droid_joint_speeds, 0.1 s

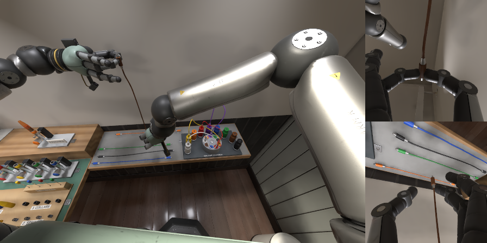R joints 112 -3 -110 108 -53 -15 71, 475 166 1034, 40 33 -85, -64 77 0, 29, tips 0 -24 145, 23 41 147, 0 23 147, -23 41 147. L joints 84 83 -71 109 -8 56 6, 510 226 1373, 15 -99 0, 99 15 1, 5, tips 0 6 129, 23 -79 145, 0 -17 130, -23 -89 140. Torso joints 786. Base. Camera 135 10 1513, 69 6 -72, 8 -100 0

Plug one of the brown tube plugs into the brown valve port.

[-0.15, -0.21, -0.06, -0.26, 0.05, -0.05, -0.06, 0.77, 0.000, 0.000, 0.000, 0.000, 0.000, 0.000, 0.000, 0.000, 0.000, 0.000, 0.000, 0.000, 0.00, 0.00, 0.00, 0.01, -0.01, -0.01, 0.00, 1.00, 0.000, 0.000, 0.000, 0.000, 0.000, 0.000, 0.000, 0.000, 0.000, 0.000, 0.000, 0.000, 0.000, 0.000, 0.000, 0.00]
